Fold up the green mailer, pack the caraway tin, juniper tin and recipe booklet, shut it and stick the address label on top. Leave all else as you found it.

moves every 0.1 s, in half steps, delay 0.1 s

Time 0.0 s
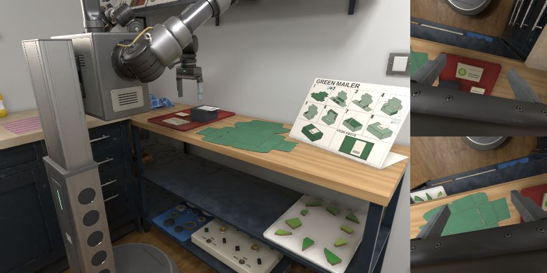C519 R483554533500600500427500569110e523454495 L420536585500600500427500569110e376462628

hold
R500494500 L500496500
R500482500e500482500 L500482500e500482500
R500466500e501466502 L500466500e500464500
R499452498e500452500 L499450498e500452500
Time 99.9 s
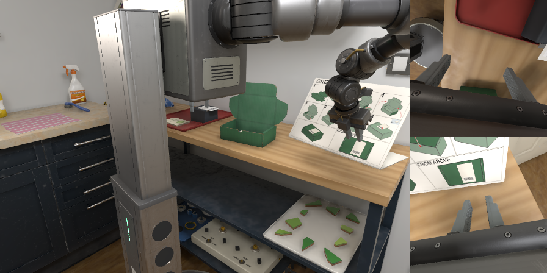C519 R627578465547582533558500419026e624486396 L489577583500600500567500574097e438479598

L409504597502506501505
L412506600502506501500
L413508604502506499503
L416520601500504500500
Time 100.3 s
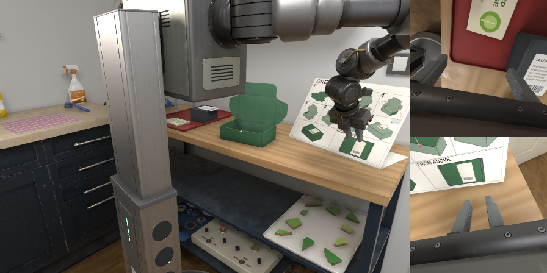C519 R627578465547582533558500419026e624486396 L471578602500600500570500571106e417483594

L426534590500504500500
L449562562502504501500e501526502
L474584534e516536506
L493584512
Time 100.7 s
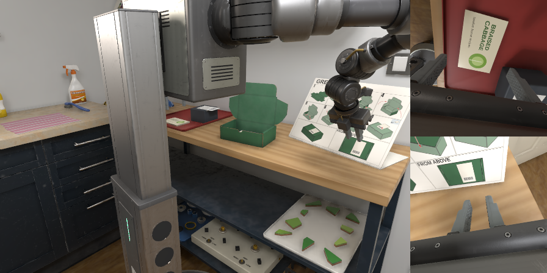C519 R627578465547582533558500419026e624486396 L456585619501600499572500570109e411486591

L501562504
L502534499
hold
hold
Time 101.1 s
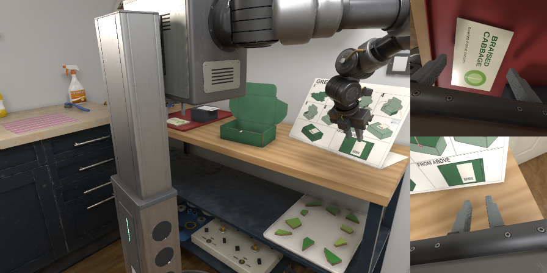C519 R628578465546582533558500419026e624486396 L455598621500600500572500569109e415491593

hold
L502500499
hold
hold
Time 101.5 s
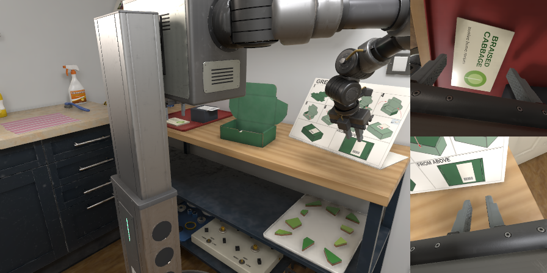C519 R627578465547582533558500419026e624486396 L455598621500600500572500569109e415491593

L502500499
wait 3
L499508498
L499516496
L497524497
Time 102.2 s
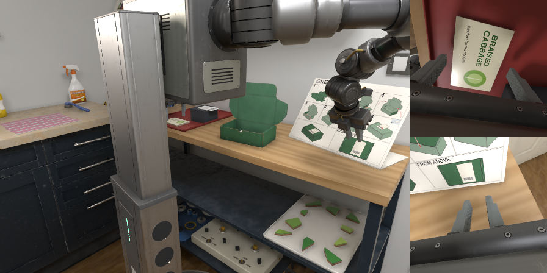C519 R627578465547582533558500419026e624486396 L456599621500600500572500569109e416492593

L497526497
L499524498
L500518500
L500510500
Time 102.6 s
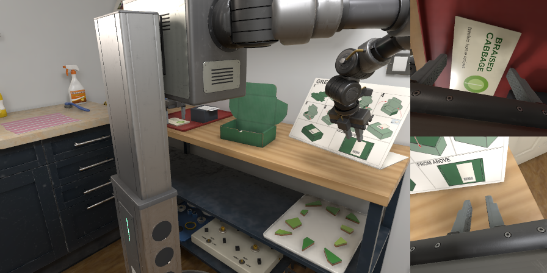C519 R627578465547582533558500419026e624486396 L455604620500600500572500569109e417493593

hold
hold
L500502500500500500472
hold
hold
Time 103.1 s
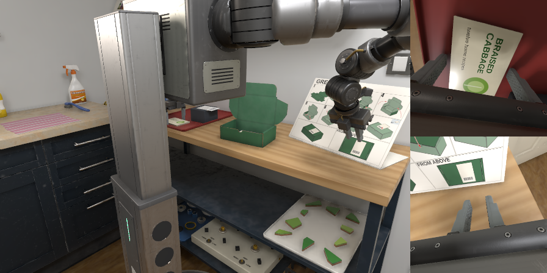C519 R627578465547582533558500419026e624486396 L455605620500600500572500569109e418494594

hold
hold
hold
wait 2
L500476500
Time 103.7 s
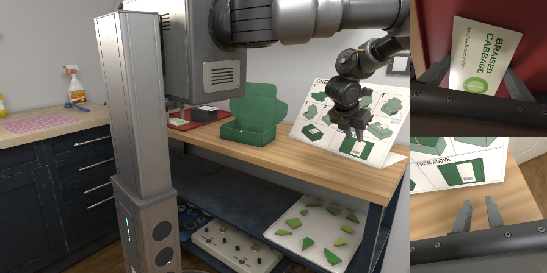C519 R627578465547582533558500419026e624486396 L455605620500600500572500569095e418494594

L505446495
L520418476
L538410452500498500500
L560426427498496501500
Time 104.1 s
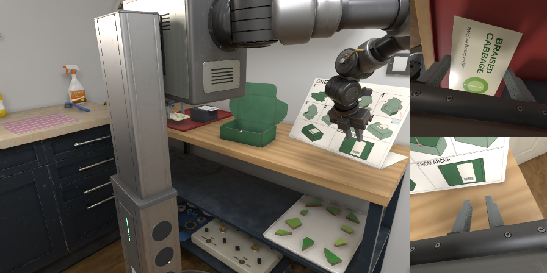C519 R627578465547582533558500419026e624486396 L457594617500600501572499569095e414491592

L575448412498496501500e524478512
L581464404498496501500
L583466404498496501500
L582468402498496501500
